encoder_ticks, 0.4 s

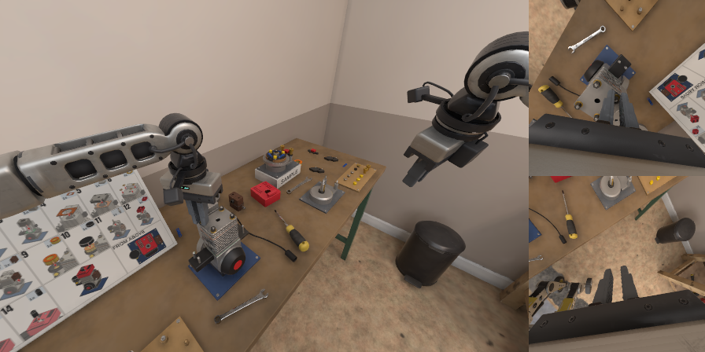R joints 131 76 -113 116 -89 92 18, 409 -362 317, 28 -11 -95, 32 -93 20, 15. L joints 88 24 -86 86 -92 94 40, 483 81 198, -1 1 -100, 37 93 0, 10. Torso joints 448. Base. Camera 128 -14 541, 82 -13 -55, -16 -99 0
3543,2910,760,3372,1035,3098,2253,15,3044,2318,1074,3021,998,3115,2499,10,448,0,0,2048

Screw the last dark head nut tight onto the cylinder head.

3543,2910,760,3372,1035,3098,2253,15,3040,2316,1081,3020,996,3113,2759,25,448,0,0,2048
